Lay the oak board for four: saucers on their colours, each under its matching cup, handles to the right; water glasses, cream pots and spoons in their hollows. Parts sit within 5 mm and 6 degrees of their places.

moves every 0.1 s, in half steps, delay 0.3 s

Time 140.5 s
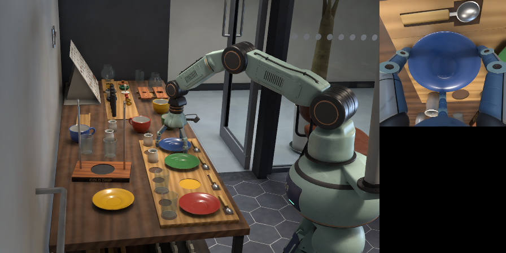C521 R493699702499600500462500408131t500428647i567537646m438536648e549590654

Rt500493500m493504499
Rt500492499m494504499
Rt500494498m497502499
R500486500t500496498m501500500
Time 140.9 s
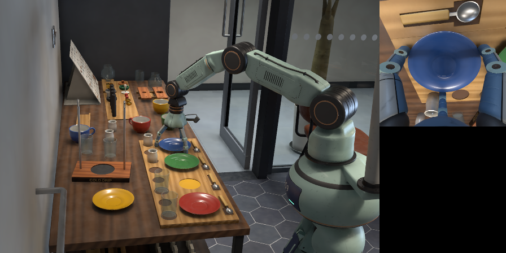C521 R493699702499600500462500408142t500421648i572540646m431540647e549591654

R498458496t500499499i499501500m501499500
R497434482t500502500
R493418462t500503501
R488422443
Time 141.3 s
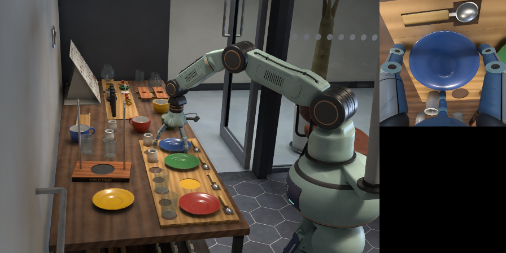C521 R493695701499600500462500408142t500415646i572541646m429541647e550588653

R482438425500502500500
R478458411
R479476404498502499500
R477486400
